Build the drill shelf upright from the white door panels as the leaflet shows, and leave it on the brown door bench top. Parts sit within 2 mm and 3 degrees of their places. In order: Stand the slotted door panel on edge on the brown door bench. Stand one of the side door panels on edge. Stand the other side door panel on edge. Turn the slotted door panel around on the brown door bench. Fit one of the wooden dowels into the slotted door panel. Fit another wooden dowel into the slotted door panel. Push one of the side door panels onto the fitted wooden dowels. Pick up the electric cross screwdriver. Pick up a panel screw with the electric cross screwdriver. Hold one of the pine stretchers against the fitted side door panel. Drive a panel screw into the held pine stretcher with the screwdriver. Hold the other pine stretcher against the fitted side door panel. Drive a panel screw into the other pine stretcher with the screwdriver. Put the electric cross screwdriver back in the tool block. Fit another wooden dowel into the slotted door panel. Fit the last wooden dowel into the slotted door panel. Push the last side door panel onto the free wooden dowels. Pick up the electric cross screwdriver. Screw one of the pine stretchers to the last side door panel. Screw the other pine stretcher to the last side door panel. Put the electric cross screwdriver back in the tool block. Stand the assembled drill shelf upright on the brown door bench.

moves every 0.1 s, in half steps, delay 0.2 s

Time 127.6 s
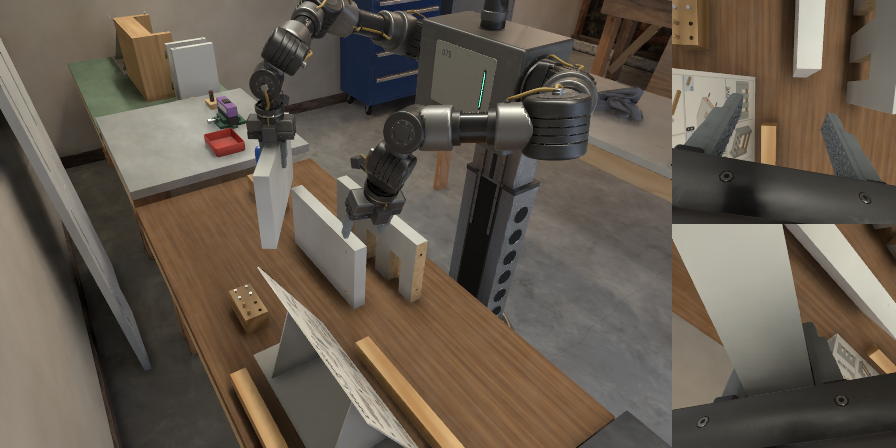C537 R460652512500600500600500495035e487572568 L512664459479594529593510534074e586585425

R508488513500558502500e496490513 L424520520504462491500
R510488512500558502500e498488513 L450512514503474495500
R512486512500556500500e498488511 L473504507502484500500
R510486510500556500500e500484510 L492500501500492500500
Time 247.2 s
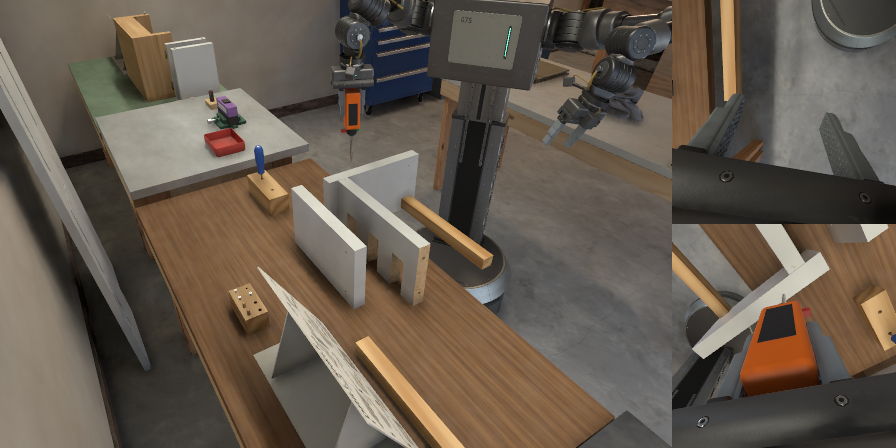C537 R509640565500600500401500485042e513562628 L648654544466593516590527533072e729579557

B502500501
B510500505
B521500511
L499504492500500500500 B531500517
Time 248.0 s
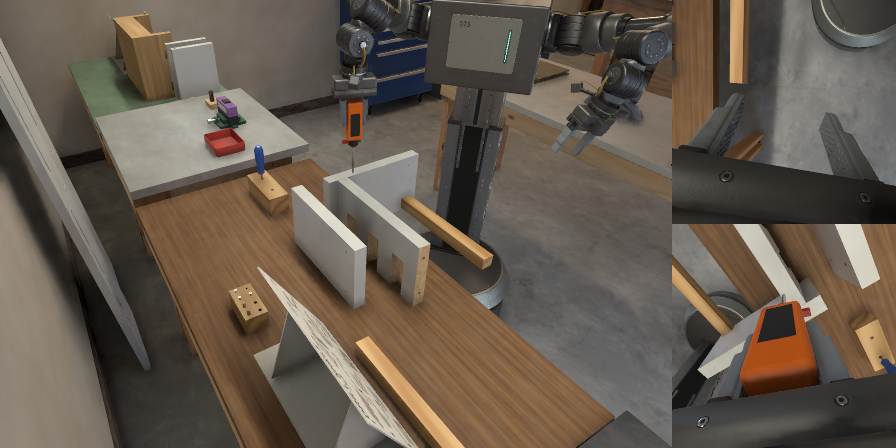C537 R510640547500600500402500481042e511562609 L650654533465593514589528537072e729579550

B563502534
B564502533
B564502532
B561502531
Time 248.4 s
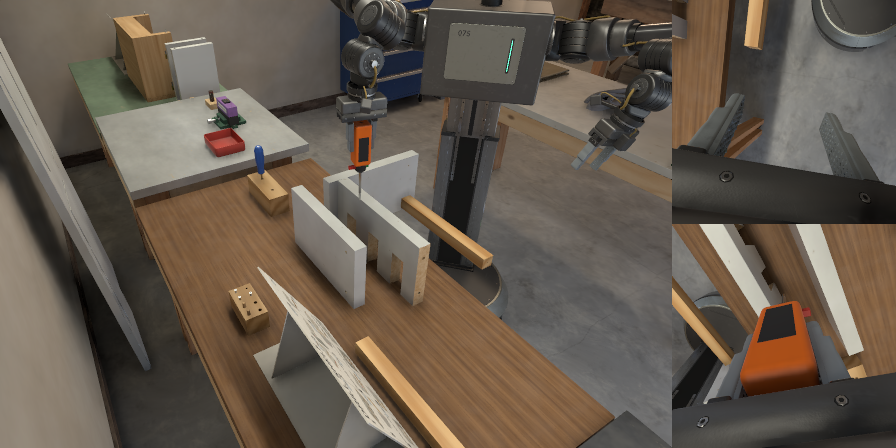C537 R514640507500600500405500470042e508562574 L654654508464593510584528546072e731579536

B556502529
L501498506 B549501525
B542501521
B534501518
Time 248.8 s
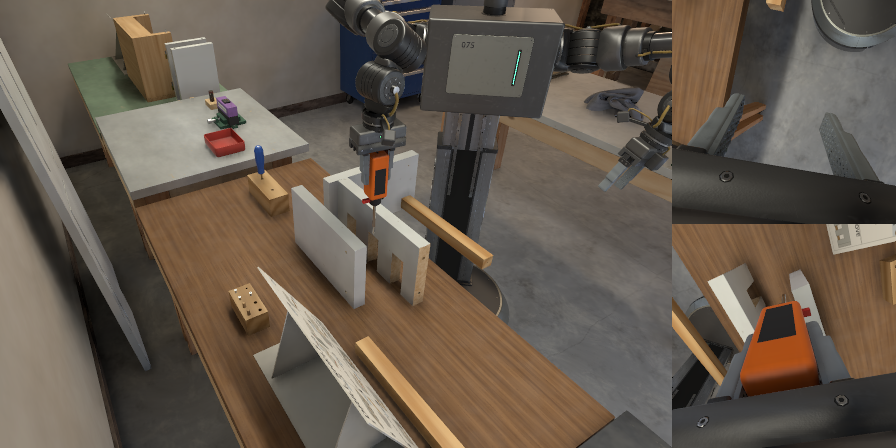C537 R521641472500600500408500461042e509562538 L661655486463593507580527554072e735579521

R499496504 B523501512
B512500505
L500496508 B505500498
B506500489
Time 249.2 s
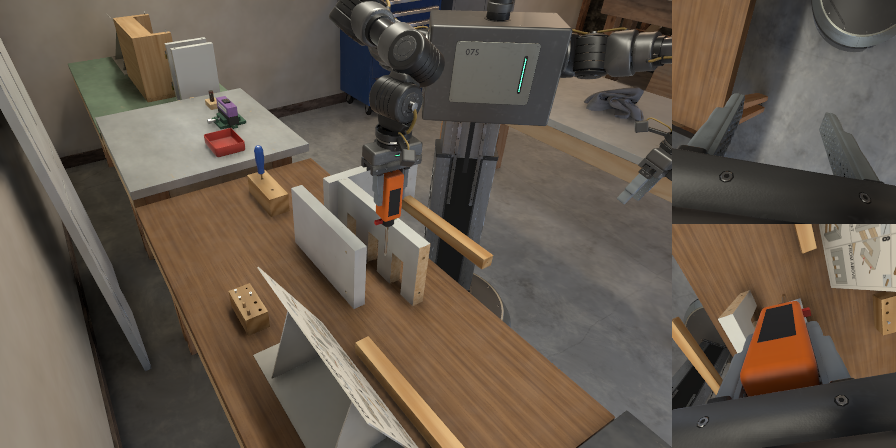C537 R525641455500600501410500457042e511562517 L664655475463593506577527558072e737579513

B513500476
R495500497 L495502495 B521500464
B528499453
R495504493 L494504491 B534498442
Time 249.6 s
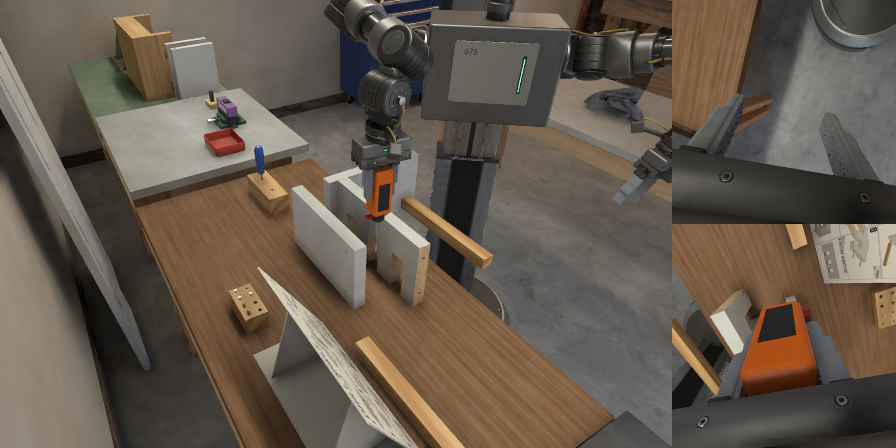C537 R518639457500600499408500461042e507562517 L658654471463593507579528554072e733579505

R494502499 B537498435
L494496503 B540498432
R498494509 B544497426
B545497423
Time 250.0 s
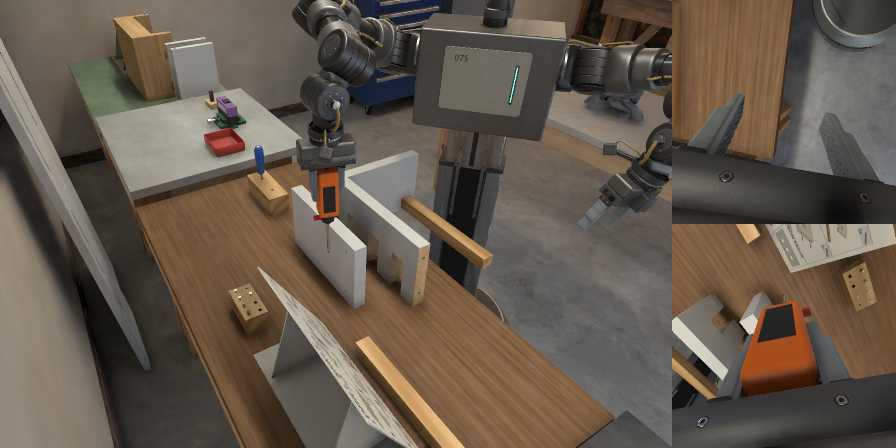C537 R489640459500600500402500479042e491562521 L629655448465593514588527539072e712579472

B544497426
B542497429
B540497433
B536498440
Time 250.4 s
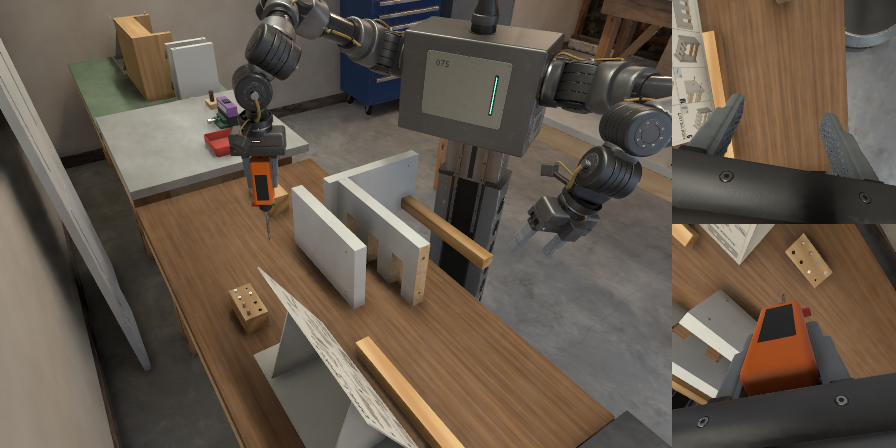C537 R454640472500600500400500502042e470562532 L587655428469593522595527518072e674579433

R505494505 B531498449
R506496501 B525499458
L506498501 B519499469
B511499481
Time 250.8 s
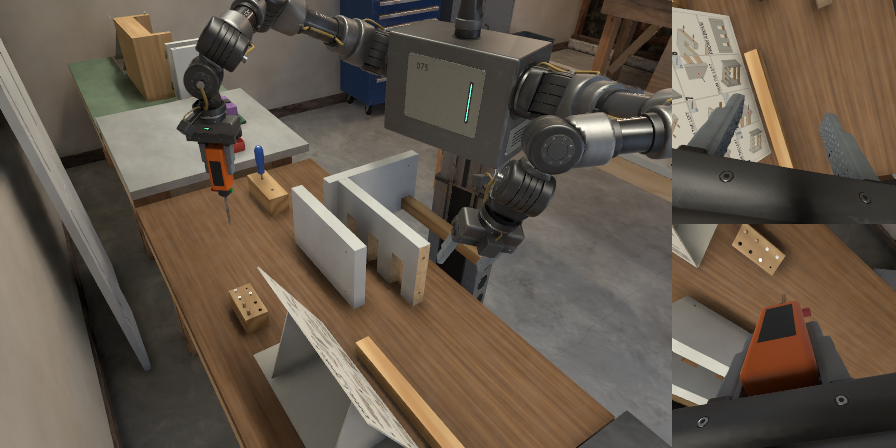C537 R430640488500600500402500519042e456562544 L553655421474593527596527500072e637579408

R506492501 L509498502
R508492500500500502500
hold
hold
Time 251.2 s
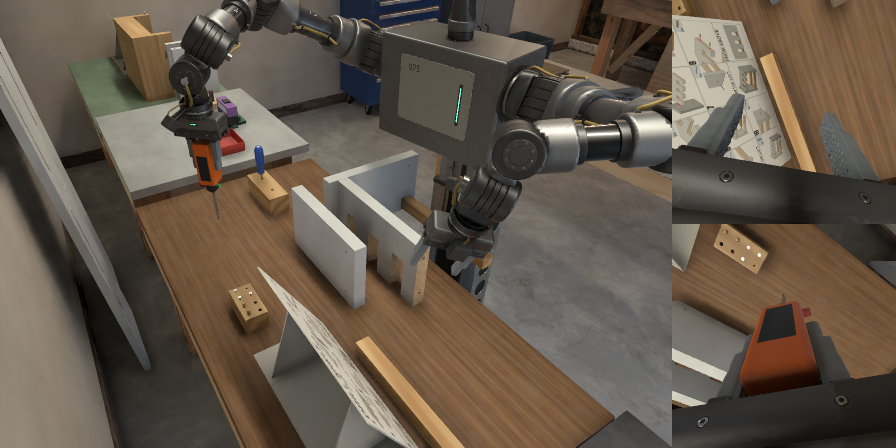C537 R424640492500600500403500524042e451562549 L544655419475593528596527496072e624579401

hold
hold
hold
hold
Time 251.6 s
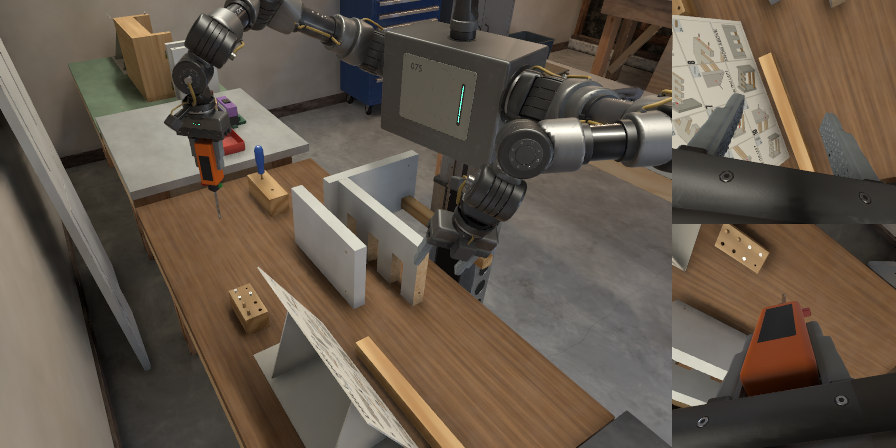C537 R425640492500600500403500524042e452562548 L545655419475593528596527496072e625579402

hold
hold
hold
R500516502 B500500500
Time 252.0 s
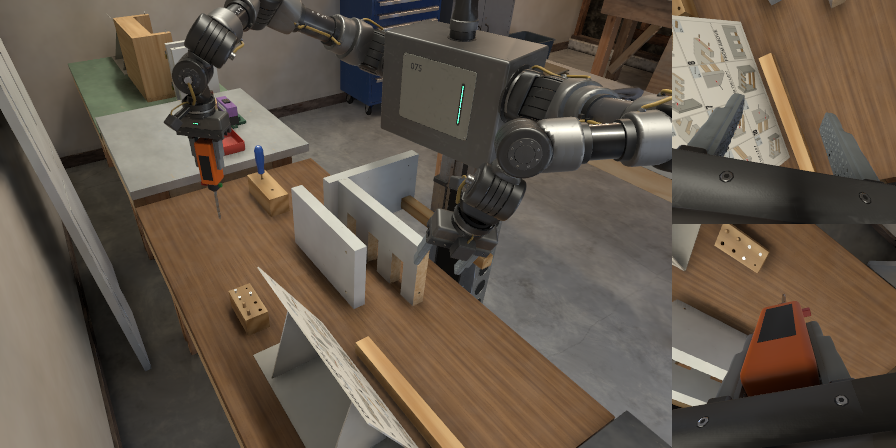C537 R425640492500600500403500524042e452562548 L545654420475593528596528496072e625579402

R501534504
R503566506
R501588508
R502604510
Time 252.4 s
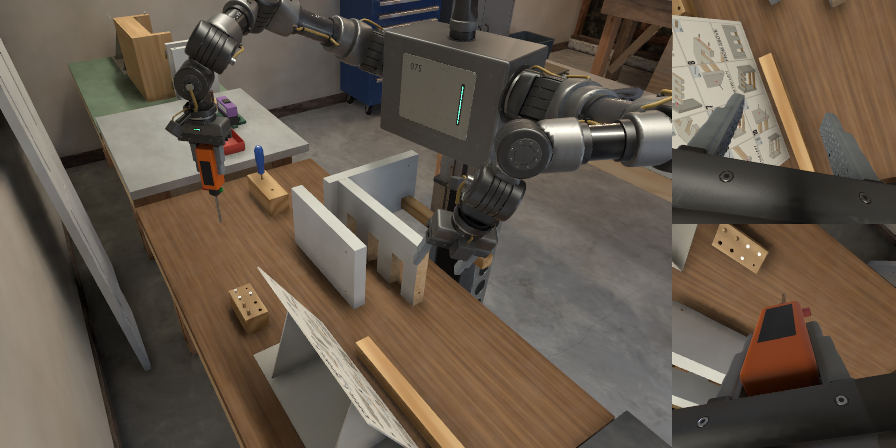C537 R425643492500600500403500524042e451564548 L545654420475593528596527496072e625579402

R501600508
R503580507e484544499
R503550506
R503522504
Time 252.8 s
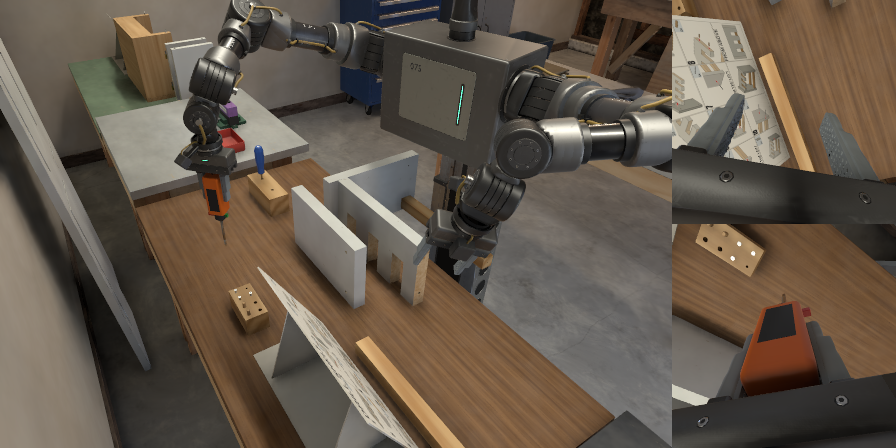C537 R425665494500600500403500524042e445575550 L545654420475593528596527496072e625579402

R502506502
hold
hold
hold
hold
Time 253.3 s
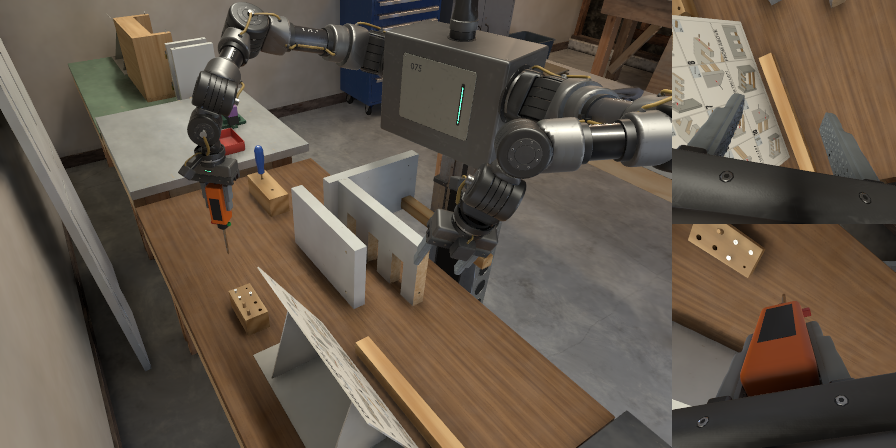C537 R425670494500600500403500524042e443579550 L545654420475593528596527496072e625579402

R507498493
R513500483
R525506471
R533510457
R543514445
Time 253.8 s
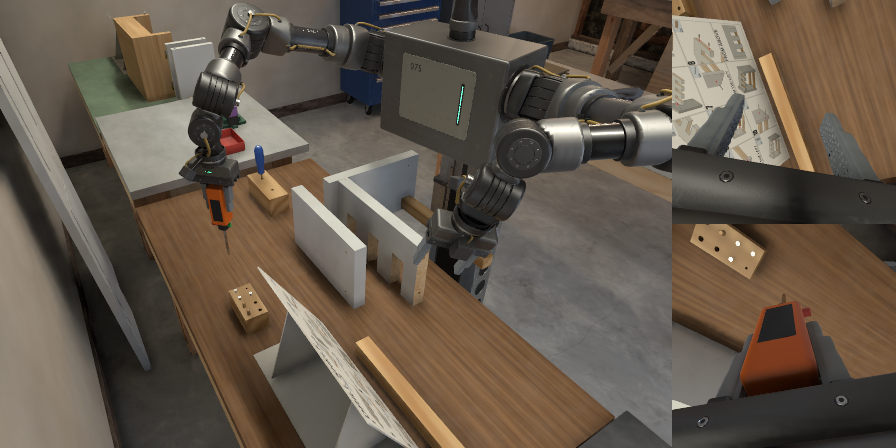C537 R426670493500600500403500524042e444579548 L545654420475593528596527496072e625579402

R547516438
R547516438498500500500
R544518443
R536520454e528518456
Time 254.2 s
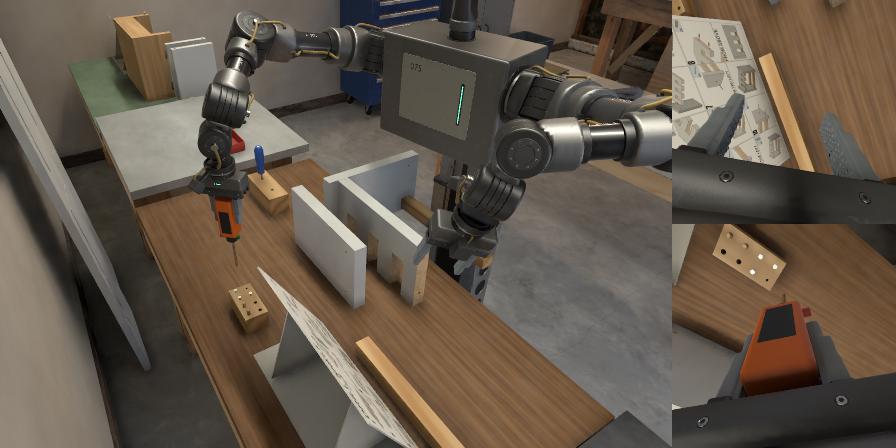C537 R432673484500600500403500524042e448583539 L545654420475593528596527496072e625579402

R528524466e524516465
R515522481e514512479
R507520493
R502516498
